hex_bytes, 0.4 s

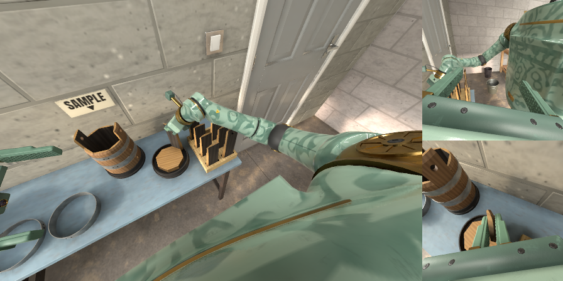R -178 441 400, -65 71 26, 37 0 93, 12. L -254 209 66, 97 7 24, 23 19 -96, 110. Base. Head -30 53. Camera 627, 0 80 60, 100 0 0

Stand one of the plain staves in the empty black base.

7AE7FF85F800800800EBF800800800800800800000800800800800800
